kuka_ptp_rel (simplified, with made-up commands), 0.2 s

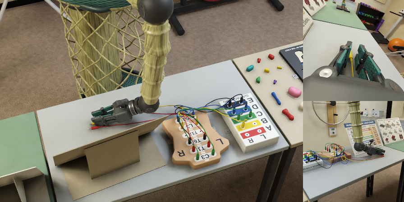R joints 104 27 -10 110 -65 -64 6, 308 -596 30, -78 -51 -35, -55 84 0, 20. Torso joints 767. Camera 1133 -1498 1464, -35 57 -74, 86 50 -2

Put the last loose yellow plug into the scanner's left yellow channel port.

PTP_REL {A1 -0.02, A2 0.01, A3 0.03, A4 -0.07, A5 0.08, A6 -0.09, A7 -0.16}
GRIP(0.1)
